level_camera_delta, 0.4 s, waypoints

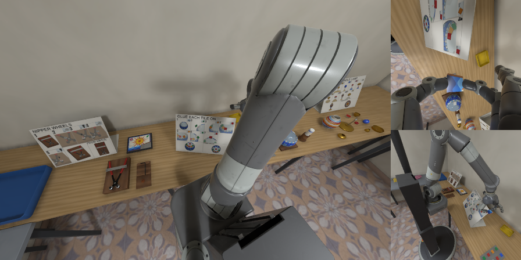R 305 610 558, 11 97 24, 10 -25 96, 28, tips 0 -28 158, 30 96 176, 0 23 160, -30 94 176. Base. Head -25 53. Camera 922, 0 79 61, 100 0 0

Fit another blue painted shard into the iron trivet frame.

R345449489508487507485t500510495i500500500m500485493r500500500 B500500500 E501500
